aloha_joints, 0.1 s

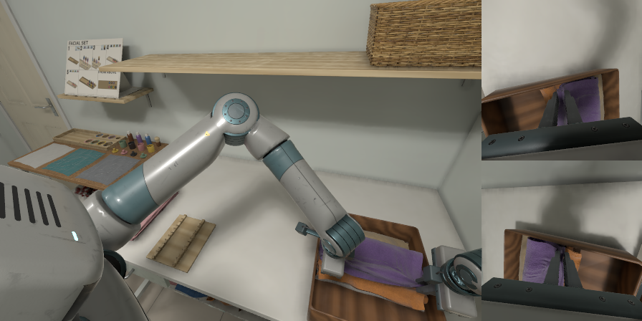R joints 105 50 -116 103 84 -53 -60, 694 -277 890, 36 18 -92, -83 -39 -40, 10. L joints 116 -6 -126 100 91 -63 37, 594 -61 890, 36 17 -92, 83 39 40, 16. Torso joints 642. Base. Camera 148 -208 1533, 55 64 -54, 73 -68 -7
[2.032, -0.106, -2.193, 1.742, 1.595, -1.100, 0.647, 0.13, 1.830, 0.868, -2.025, 1.796, 1.467, -0.917, -1.045, 0.08, 0.642, 0.000, 0.000, 0.000]

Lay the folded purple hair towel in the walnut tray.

[2.016, -0.080, -2.170, 1.726, 1.638, -1.096, 0.591, 0.24, 1.836, 0.844, -2.026, 1.761, 1.528, -0.967, -1.084, 0.37, 0.642, 0.000, 0.000, 0.000]
